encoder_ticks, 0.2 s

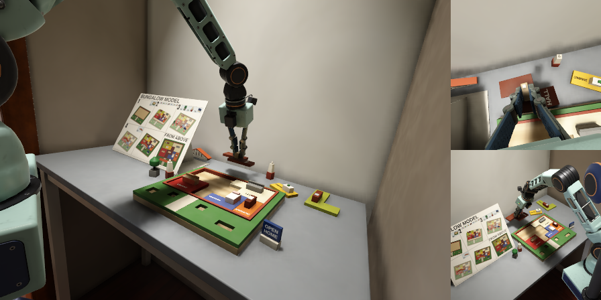R joints -29 37 -23 97 -139 -28 -39, 646 148 100, 39 16 -91, 32 -95 -3, 15. Torso joints 337. Base. Camera 109 -352 283, 66 71 -24, 74 -66 10
1721,2474,1781,3156,471,1729,1604,15,337,0,0,2048

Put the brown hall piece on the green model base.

1634,2465,1682,3170,435,1687,1761,0,337,0,0,2048
